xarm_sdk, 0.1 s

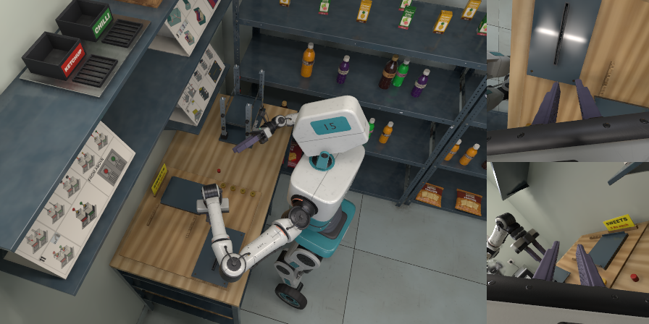R 466 7 226, 33 95 -2, 63 -23 -74, 35. L 371 337 153, 0 0 -100, 81 59 0, 32. Base. Camera -130 882 1727, 30 -46 -83, -85 -53 -1
right.set_servo_cartesian([466.1, 6.7, 225.7, -91.7, -42.3, -17.9])
right.set_gripper_position(232)
left.set_servo_cartesian([371.1, 336.9, 152.7, -179.9, 0.0, 126.1])
left.set_gripper_position(215)
base.move(0.0, 0.0, 0.0)

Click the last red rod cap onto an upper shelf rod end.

right.set_servo_cartesian([463.8, 16.5, 187.9, -93.4, -51.5, -14.7])
left.set_servo_cartesian([371.1, 337.0, 152.5, -179.9, 0.0, 126.1])
